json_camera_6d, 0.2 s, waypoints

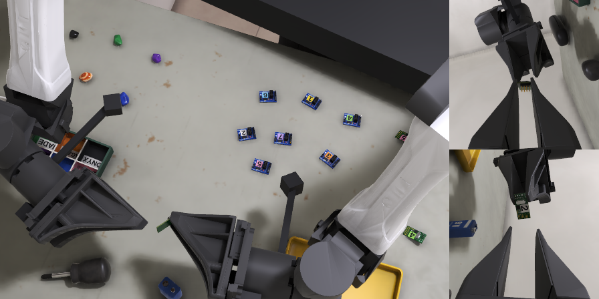R -108 84 759, 74 63 -22, -8 -23 -97, 26. L -54 87 761, -98 -20 7, -5 53 85, 14. Camera 862, 2 -39 -92
{"right": {"position": [-0.108, 0.084, 0.759], "rotation": [0.664, -0.738, 0.119, -0.083, -0.232, -0.969], "gripper": 0.026}, "left": {"position": [-0.054, 0.087, 0.761], "rotation": [0.206, -0.827, 0.523, -0.049, 0.525, 0.849], "gripper": 0.014}}

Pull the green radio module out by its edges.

{"right": {"position": [-0.108, 0.089, 0.748], "rotation": [0.624, -0.735, 0.265, -0.047, -0.373, -0.926], "gripper": 0.026}, "left": {"position": [-0.062, 0.086, 0.751], "rotation": [0.281, -0.844, 0.456, -0.106, 0.445, 0.889], "gripper": 0.010}}
